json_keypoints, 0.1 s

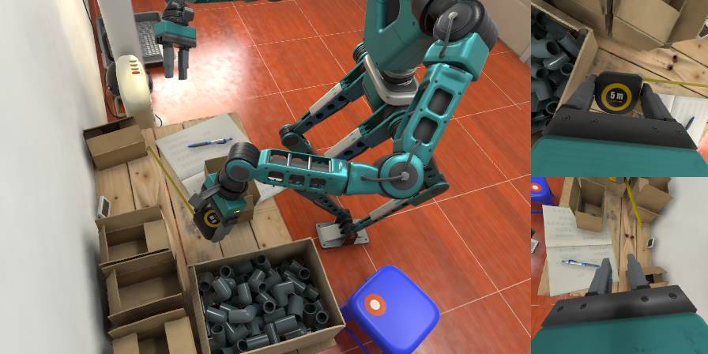R 610 -31 251, 9 74 -67, 83 31 46, 30. L 559 362 147, 35 7 -94, 38 -92 7, 76. Camera 570 789 918, -17 -56 -81, -98 17 9
{"right": {"points": [598.5, -119.3, 331.6, 589.1, -38.6, 239.9, 630.5, -23.0, 262.9]}, "left": {"points": [518.0, 353.3, 258.9, 577.7, 317.7, 149.9, 541.0, 406.6, 143.3]}}

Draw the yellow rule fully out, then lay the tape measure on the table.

{"right": {"points": [598.4, -119.0, 331.5, 589.0, -38.3, 239.8, 630.4, -22.7, 262.7]}, "left": {"points": [529.9, 361.2, 211.3, 579.5, 330.6, 97.8, 544.2, 409.2, 94.0]}}
